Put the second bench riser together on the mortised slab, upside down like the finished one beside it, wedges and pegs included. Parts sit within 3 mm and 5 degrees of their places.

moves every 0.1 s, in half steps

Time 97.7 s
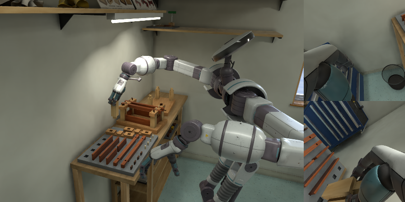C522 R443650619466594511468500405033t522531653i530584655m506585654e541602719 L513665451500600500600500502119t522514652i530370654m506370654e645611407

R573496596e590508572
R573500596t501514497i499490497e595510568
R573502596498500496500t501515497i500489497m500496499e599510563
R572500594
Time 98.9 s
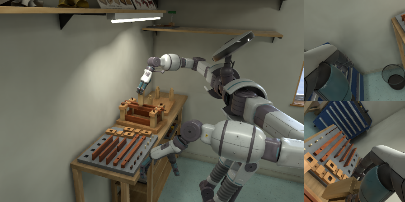C522 R487650677467594509470498405033t522531653i530584655m506585654e605610749 L513665451500600500600500502119t522514652i530370654m506370654e645611407

R573498596t501511498
R570504595i500492498m500498500e600516505
R570510595t501509498i500493498
R570522595
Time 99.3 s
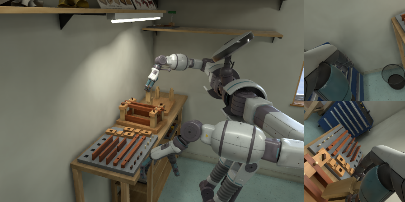C522 R501652697467594509470498405033t522531653i530584655m506585654e627613750 L513665451500600500600500502119t522514652i530370654m506370654e645611407

R569530593t501508498m500498499
R566544588i500494498e585514488
R562554583502500499500t501509498i500493499e575516486
R559560582t501512497i500492498m500497499e570514484
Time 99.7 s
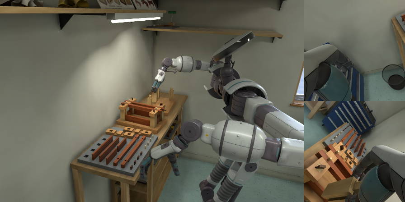C522 R513660712466594509470498405033t522531653i530584654m506585654e645615748 L513665451500600500600500502119t522514652i530370654m506370654e646611407

R561564582t501516497i500489498m500496499e563510483
R560560580t501515497e558510483
R561556582e554510483
R563560581t501513497i499490497e549510483
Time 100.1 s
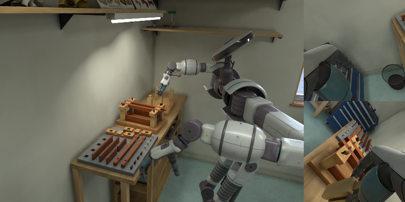C522 R527674731467594509470498405033t522532653i530584655m506585654e658618744 L513665451500600500600500502119t522514652i530370654m506370654e645611407

R561560582t501511498i499491498m500497499e543510484
R554560572t501509498i500492498m500498499e533512486
R544560559i500493498
R530550539504500498500t501509498
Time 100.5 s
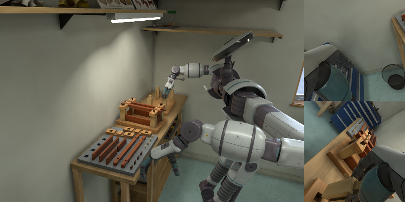C522 R537687745466594508470498405033t522531653i530584655m506585654e665620741 L513665451500600500600500502119t522514652i530370654m506370654e645611407

R513528518
R504508503t501511498i500492499
Rt501513497i500491498m500497499
hold
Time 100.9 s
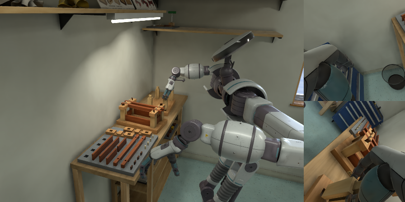C522 R538689746467594510470499405033t522531653i530584655m506585654e666620741 L513665451500600500600500502119t522514652i530370654m506370654e645611407

Rt501512498
R500500500t501511498
hold
R499500498t501510498i499493498m500498500
R497500499
hold
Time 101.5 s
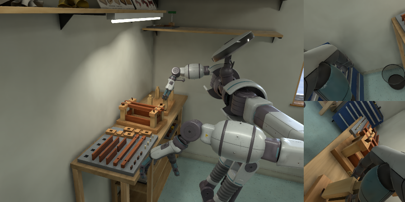C522 R538689746467594510470499405033t522531653i529584655m506585654e666620741 L513665451500600500600500502119t522514652i530370654m506370654e645611407

Rt501509498
hold
hold
R501504497
R503508496499498498500
